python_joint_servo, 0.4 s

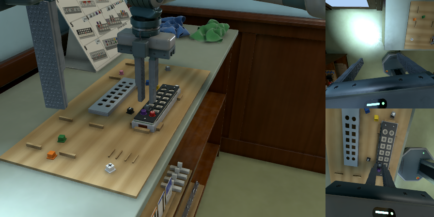R joints 87 47 -87 117 -92 92 -11, 535 -222 72, 0 0 -100, -99 15 0, 19. L joints 112 48 -87 108 -70 103 -117, 540 260 283, 0 0 -100, 0 -100 0, 128. Torso joints 602. Base. Camera 358 489 459, 16 -85 -50, -98 -19 1
right.servo_j([1.519, 0.813, -1.516, 2.048, -1.600, 1.603, -0.188])
right.gripper.move(0.019)
left.servo_j([1.958, 0.833, -1.527, 1.879, -1.217, 1.801, -2.049])
left.gripper.move(0.128)
torso.move(0.602)
base.move(0.000, 0.000, 0.000)

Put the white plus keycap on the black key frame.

right.servo_j([1.532, 0.637, -1.507, 1.988, -1.586, 1.623, -0.474])
right.gripper.move(0.027)
left.servo_j([1.958, 0.834, -1.527, 1.878, -1.218, 1.801, -2.050])
